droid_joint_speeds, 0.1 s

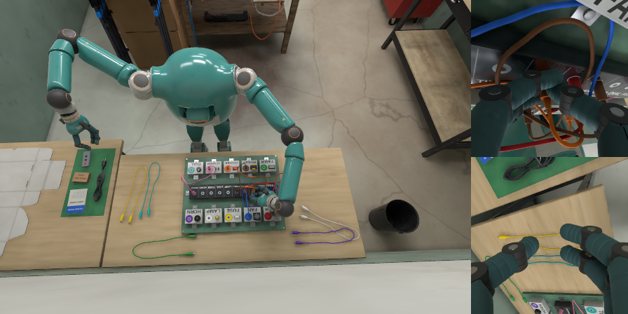R joints 94 143 -69 130 114 -69 -149, 310 -467 1055, 33 0 -94, -90 32 -31, 19, tips 0 -19 146, 12 18 147, -12 18 147. L joints 89 58 -71 56 123 -102 132, 516 262 882, -46 -41 -79, 46 -87 19, 0, tips 0 6 143, 12 4 143, -12 -14 147. Torso joints 434. Base. Camera 762 166 1951, -38 1 -93, 4 100 -1

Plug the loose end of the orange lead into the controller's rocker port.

[0.00, 0.00, -0.01, 0.00, 0.00, 0.00, 0.00, 0.85, 0.000, 0.000, 0.000, 0.000, 0.000, 0.000, 0.000, 0.000, 0.000, 0.00, 0.01, 0.01, 0.01, 0.00, -0.01, 0.01, 1.00, 0.000, 0.120, 0.075, 0.000, -0.125, 0.060, 0.000, -0.095, 0.050, 0.001, 0.000, 0.000, 0.00]
